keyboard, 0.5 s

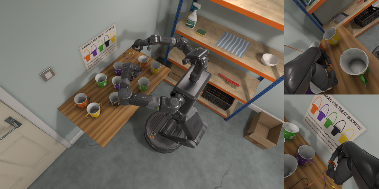R 9 1064 1126, -29 95 8, -92 -30 24, 0, tips 18 36 106, 19 54 108, 7 45 63, -10 42 56, -22 42 51. L 36 1181 925, 4 100 -3, -60 0 -80, 11, tips 17 -29 106, 17 -66 108, 6 -43 74, -10 -40 66, -21 -40 59. Base. Camera 2143, 6 85 52, 100 -7 0

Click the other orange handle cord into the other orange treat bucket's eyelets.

R> d1 r25 e1 j1 thumb 0 0 1 index 0 0 -1 L> x1
